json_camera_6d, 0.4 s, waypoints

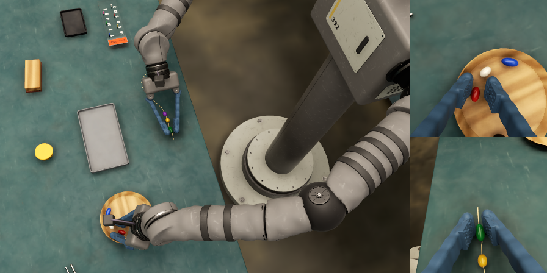R -99 -22 1284, 20 94 26, -94 26 -21, 10. L -226 246 1159, -55 22 81, 23 -89 40, 17. Camera 1203, 10 -39 -92
{"right": {"position": [-0.099, -0.022, 1.284], "rotation": [0.270, 0.207, -0.940, -0.943, 0.255, -0.214], "gripper": 0.010}, "left": {"position": [-0.226, 0.246, 1.159], "rotation": [-0.805, -0.405, -0.433, 0.231, -0.887, 0.401], "gripper": 0.017}}

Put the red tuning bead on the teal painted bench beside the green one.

{"right": {"position": [-0.099, -0.022, 1.284], "rotation": [0.270, 0.207, -0.940, -0.943, 0.255, -0.214], "gripper": 0.007}, "left": {"position": [-0.226, 0.247, 1.160], "rotation": [-0.805, -0.405, -0.433, 0.231, -0.887, 0.400], "gripper": 0.009}}
